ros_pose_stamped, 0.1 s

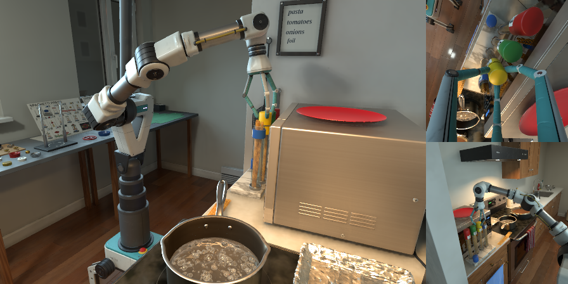R 704 -58 1204, 19 -1 -98, 98 -1 19, 40, tips 0 -25 199, 23 14 199, -24 14 199. Base. Camera 949 -994 1384, -41 86 -29, 90 44 2
pose: {position: {x: 0.7041, y: -0.0577, z: 1.2037}, orientation: {x: 0.709, y: 0.698, z: 0.066, w: 0.070}}
gripper: {position: 0.0403}
thumb: {thumb_x: 0.0000, thumb_y: -0.0246, thumb_z: 0.1991}
index: {index_x: 0.0234, index_y: 0.0140, index_z: 0.1991}
middle: {middle_x: -0.0239, middle_y: 0.0141, middle_z: 0.1988}
base: {forward: 0.0000, left: 0.0000, turn_left: 0.000}

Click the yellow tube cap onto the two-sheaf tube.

pose: {position: {x: 0.7042, y: -0.0578, z: 1.2088}, orientation: {x: 0.709, y: 0.698, z: 0.066, w: 0.071}}
gripper: {position: 0.0258}
thumb: {thumb_x: 0.0000, thumb_y: -0.0146, thumb_z: 0.1966}
index: {index_x: 0.0106, index_y: 0.0058, index_z: 0.1954}
middle: {middle_x: -0.0112, middle_y: 0.0062, middle_z: 0.1951}
base: {forward: 0.0001, left: 0.0000, turn_left: 0.000}
